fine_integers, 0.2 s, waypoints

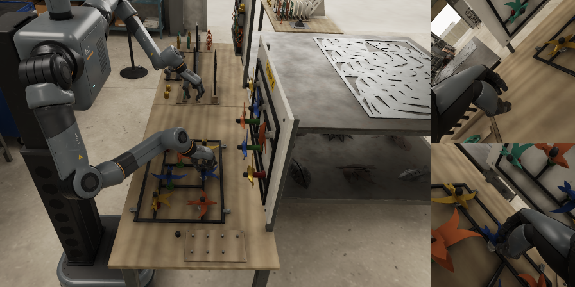R 475 -34 60, 2 5 -100, 94 33 4, 18, tips 16 30 123, 25 66 125, 6 63 124, -13 41 58. L 414 400 135, 1 1 -100, -99 17 0, 26, tips 16 -26 124, 25 -68 125, 6 -68 124, -13 -40 66. Base. Camera 485 -966 913, 3 79 -62, 100 -1 4
47508,-3351,6037,-18054,-25567,-833,1846,1609,2987,12342,2527,6643,12499,560,6322,12388,-1339,4141,5813,41420,40011,13524,-20157,23938,60,2610,1625,-2577,12373,2547,-6849,12485,560,-6827,12417,-1312,-4037,6634,0,0,0

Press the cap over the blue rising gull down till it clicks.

47517,-3341,6726,-18054,-25568,-835,1950,1710,2925,12344,2524,6510,12498,560,6522,12488,-1339,3941,6413,41414,40004,13533,-20155,23937,61,2604,1633,-2635,12371,2518,-6867,12464,560,-6834,12414,-1319,-4039,6627,8,0,4
